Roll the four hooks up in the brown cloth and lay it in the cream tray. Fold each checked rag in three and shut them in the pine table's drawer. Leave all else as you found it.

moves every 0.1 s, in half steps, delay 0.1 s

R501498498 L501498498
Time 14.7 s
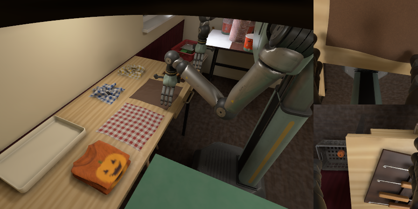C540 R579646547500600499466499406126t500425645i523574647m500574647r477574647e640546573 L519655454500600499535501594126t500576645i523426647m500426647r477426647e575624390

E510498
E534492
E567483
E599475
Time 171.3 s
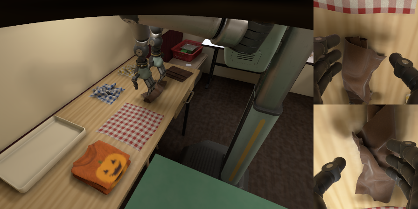C540 R498647495500600500589500454057t500462645i523537647m500537647r477537647e545536537 L481643454500600500411500546069t500544645i523457647m500457647r477457647e482526395

R496506489
R499510494
R500514496
R501518497
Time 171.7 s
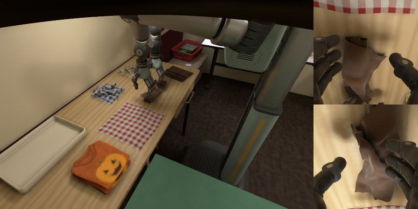C540 R497649493500600500589500454057t500462645i523537647m500536647r477536647e544538535 L481643454500600500411500546069t500544645i523457647m500457647r477457647e482526395

R501520497
R501518497
R502514499
R502510499
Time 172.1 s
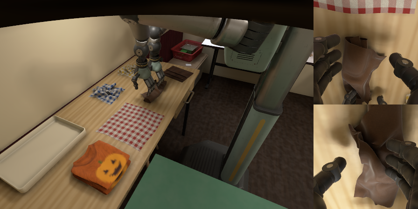C540 R497653493500600500589500454057t500462645i523537647m500536647r477536647e543540534 L481643454500600500411500546069t500544645i523457647m500457647r477457647e482526395

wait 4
Rt500502500i500498500m500498500r500498500
Ri500499500m500499500r500499500
Rt500506499i500497499m500497499r500497499
Rt500501500i500499500m500499500r500499500
Rt500504500i500497500m500497500r500497500
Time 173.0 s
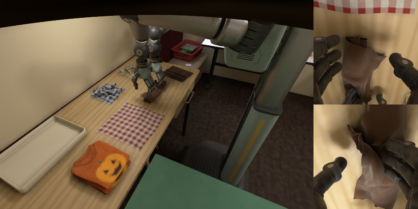C540 R497654493500600500589500454054t500464645i523535647m500535647r477535647e543541534 L481643454500600500411500546069t500544645i523457647m500457647r477457647e482526395

R504500500t500501500i500499500m500499500r500499500
hold
Rt500505499i500497500m500497500r500497500
R502498499t500501500i500499500m500499500r500499500
Rt500503500i500495500m500496500r500495500
Rt500502500i500499500m500499500r500499500
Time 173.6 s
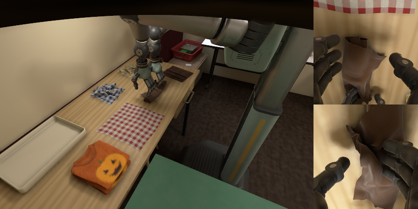C540 R497654493500600500589500454046t500468645i523532647m500532646r477532647e543541534 L481643454500600500411500546069t500544645i523457647m500457647r477457647e482526395

Rt500506499i500497500m500497500r500497500
Rt500501500i500498500
Rt500502500
Rt500506499i500496499m500496499r500496499
Rt500502500i500497500m500497500r500497500
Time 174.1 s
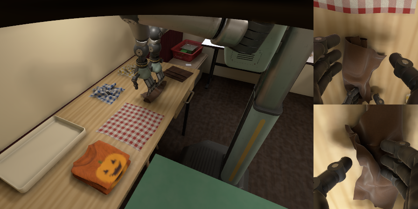C540 R497654493500600500589500454039t500472644i523528646m500529646r477529646e543541534 L481643454500600500411500546069t500544645i523457647m500457647r477457647e482526395

Ri500499500m500499500r500499500
Rt500504499i500497500m500498500r500497500
Rt500501500i500498500m500498500r500498500
Rt500500501i500500501m500500501r500499500
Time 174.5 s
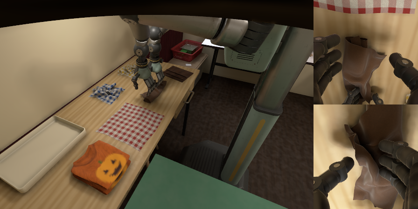C540 R497654493500600500589500454033t500475644i523526646m500526646r477526646e543541534 L481643454500600500411500546069t500544645i523457647m500457647r477457647e482526395

R504498500t500503500i500498500m500498500r500498500
Rt500500501i500498500m500498500r500498500
Rt500502500r500499500
Rt500505498i500496499m500496499r500497499
Rt500510497i500494499m500494499r500495499
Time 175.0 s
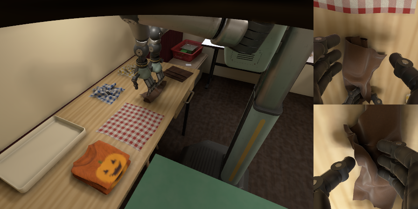C540 R497654493500600500589500454031t500476645i523524647m500525646r477524646e543541534 L481643454500600500411500546069t500544645i523457647m500457647r477457647e482526395

Rt500510497r500494499
Ri500496499m500496499
Rt500506499i500496499m500496499r500496499
Ri500496499r500496499
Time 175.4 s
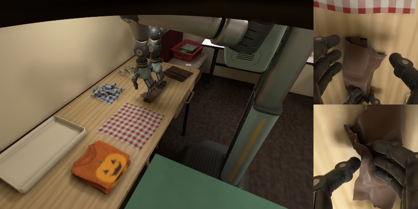C540 R497654493500600500589500454016t500485642i523519645m500519645r477519645e543541534 L481643454500600500411500546069t500544645i523457647m500457647r477457647e482526395

Rm500497500r500497500
R503500498t500503500i500497500m500497500r500497500
Rr500497500
Rt500503500i500497500m500497500
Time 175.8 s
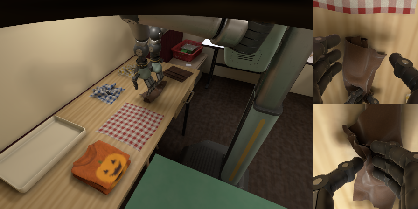C540 R498654493500600500589500454010t500488642i523515645m500516645r477516645e543541534 L481643454500600500411500546069t500544645i523457647m500457647r477457647e482526395

Rt500503500i500497500m500497500r500497500
hold
Rt500503500i500497500m500497500r500497500
Ri500497500r500497500
Rt500503500m500497500
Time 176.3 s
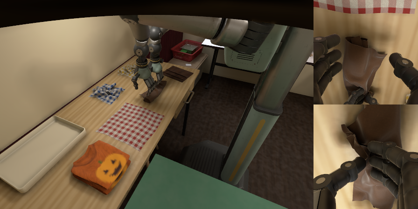C540 R498654493500600500589500454003t500492642i523512645m500512645r477512645e543541534 L481643454500600500411500546069t500544645i523457647m500457647r477457647e482526395

Rt500503499i500497500r500497500
Rt500503499m500497500
Rt500503499i500497499r500497499
Rm500497499
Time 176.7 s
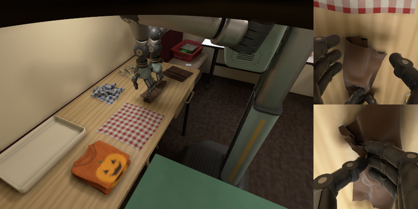C540 R498654493500600500589500454000t500494641i523508645m500511646r477509645e543541534 L481643454500600500411500546069t500544645i523457647m500457647r477457647e482526395

Ri500498500m500496499r500498500
Rt500503499
Rr500499500
Ri500499500r500498500
R504496500
R508492498i500499500
R511486496t500503500m500495499
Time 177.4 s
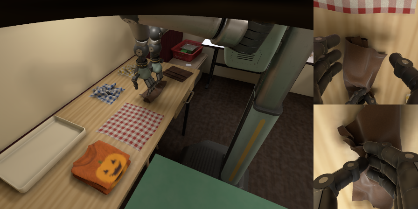C540 R498654493500600500589500454000t500495641i523506645m500511646r477507645e543541534 L481643454500600500411500546069t500544645i523457647m500457647r477457647e482526395

R513480495i500499500
R515478494t500504499m500495498r500499500
R516478491i500498500m500494498
R517480490t500505498r500498500
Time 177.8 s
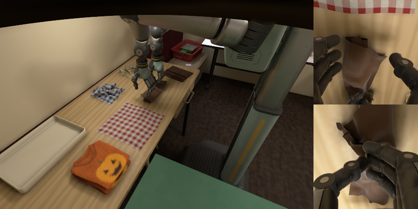C540 R500650491500600500589500454000t500496642i523505645m500510646r477506645e544538536 L481643454500600500411500546069t500544645i523457647m500457647r477457647e482526395

R519482489e501482502
R522486490m500494498e500486496
R524488486i500499500e501492502
R528490484r500499500
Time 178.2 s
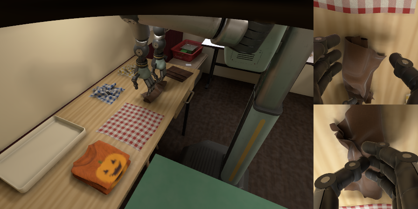C540 R505647489500600500589500454000t500497642i523504645m500510647r477504645e545535537 L481643454500600500411500546069t500544645i523457647m500457647r477457647e482526395

R528492481
R534498480m500493498
R533494481t500501500i500501500m500495498r500501500
R531494482t500497502i500503501m500497499r500503501
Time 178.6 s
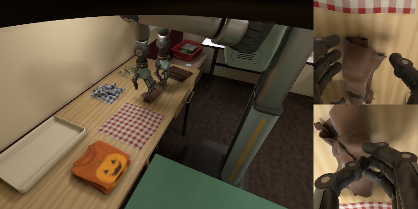C540 R511646485500600500589500454000t500497642i523503645m500510647r477504645e545535537 L481643454500600500411500546069t500544645i523457647m500457647r477457647e482526395

R528494481
R523496484
hold
hold
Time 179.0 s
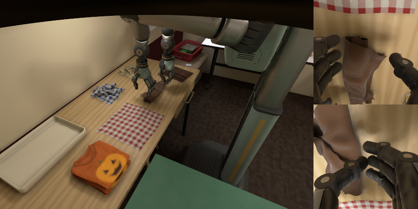C540 R516645481500600500589500454000t500494643i523506646m500510647r477506646e545535537 L481643454500600500411500546069t500544645i523457647m500457647r477457647e482526395

Rt500504498i500498499m500495498r500498499
Rt500507497i500496499m500493498r500497499
Ri500497499m500494498
R496498505t500502499i500501500m500496499r500501500 L500500504
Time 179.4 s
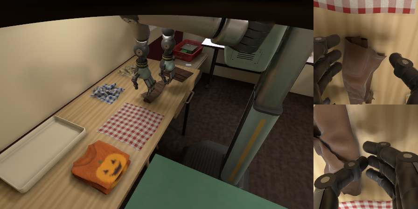C540 R516645481500600500589500454000t500495643i523505645m500509647r477505645e545535537 L481643454500600500411500546069t500544645i523457647m500457647r477457647e482526395

R492498510t500495501i500505501m500499499r500504501 L500500507i500501500
R488498514t500489502i500510502m500504500r500509502 L500502512t500499500m500501500r500501500
R486498515t500493502i500505502m500500499r500505502 L500502512i500500499
R483498515t500492501i500506501m500504500r500506501 L500502512t500496500i500502500m500502500r500502500
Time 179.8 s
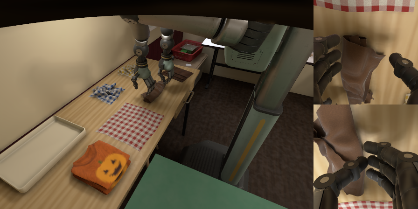C540 R514645483500600500589500454000t500493643i523507646m500510647r477507646e545535537 L480644456500600500411500546069t500544645i523457647m500457647r477457647e483526396

R483498515t500497501i500502500m500501500r500502500 L498504513t500499500i500501500
R481498516t500494500i500505500m500505500r500505500 L499504514t500497500i500502500m500502500r500502500
R481498518t500498500i500502500m500502500r500502500 L498502517t500500499i500501500m500501500r500501500
R479498519t500495500i500505500m500505500r500505500 L498502517
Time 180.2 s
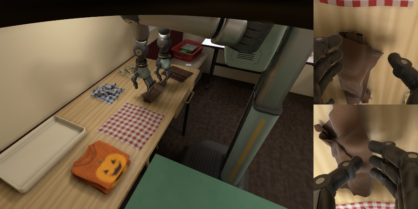C540 R509645487500600500589500454010t500485645i523513647m500513647r477513647e546535538 L479645459500600500411500546065t500542645i523459647m500459647r477459647e483528400

R479498519t500498500i500502500m500502500r500502500 L497504515
R479498519t500495500i500505500m500505500r500505500 L497504515i500501500m500501500r500501500
R481498518t500498500i500502500m500502500r500502500 L499504514
R481498518t500495500i500505500m500505500r500505500 L497504515t500499501
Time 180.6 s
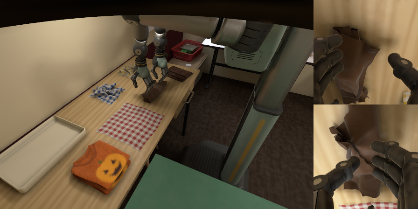C540 R504645491500600500589500454016t500482645i523516647m500516647r477516647e546535538 L479646462500600500411500546065t500542644i523459647m500459647r477459647e483529403

R480498517t500498500i500502500m500502500r500502500 L497504515
R480498517t500495500i500505500m500505500r500505500 L497502515t500496500i500502500m500502500r500502500
R482498517t500498500i500501500m500501500r500502500 L498502513t500498500
R486498515t500495500i500504500m500504500r500504500 L500502512t500497500
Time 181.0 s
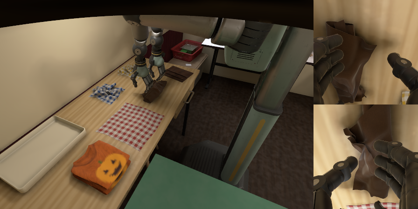C540 R499645495500600500589500454024t500479645i523520647m500520647r477520647e546535538 L478647466500600500411500546063t500541645i523460647m500460647r477460647e484530406

R487498513t500498500i500501500m500501500r500501500 L502504511t500501500
R488498512t500495500i500505500m500505500r500504500e495496491 L501502509t500500501m500501500
R492498510t500493500i500507500m500507500r500507500 L500500507t500501500
R495496503t500490500i500510500m500510500r500510500
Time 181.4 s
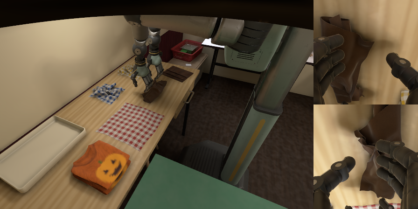C540 R496645498500600500589500454030t500475645i523523647m500523647r477523647e546534538 L477648468500600500411500546061t500540645i523461647m500461647r477461647e484531408

Rt500489500i500510500m500510500r500511500
R502498499t500492500
Rr500504500
hold
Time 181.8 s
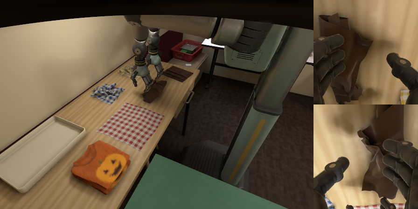C540 R495644499500600500589500454052t500464645i523534647m500534647r477535647e545534537 L477648469500600500411500546061t500540645i523461647m500462647r477461647e485531409

R501500502t500499500 L500500500
R500504504 L500504500499500498500t500496500i500502500m500502500r500502500
R499510510499500498500t500501500i500499500m500499500r500499500 L498508501498500497500t500498500
R496514514 L498510504498500497500t500498500i500501500m500501500r500501500
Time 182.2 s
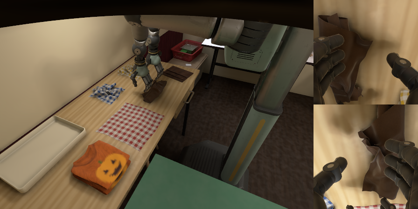C540 R495645499500600500589500454054t500463645i523535647m500535647r477535647e545535538 L477649469501600499411501546059t500539645i523462647m500462647r477462647e485533410

R496516514499500498500 L498512504498500497500
R497516515501500497500 L498514504498500497500t500497500i500503500m500503500r500503500
R498518513501500497500 L497516502498500497500i500502500m500502500r500502500
R499518510499500498500t500504500i500498500m500498500r500498500 L498514501500500496500t500499500i500501500m500501500r500501500
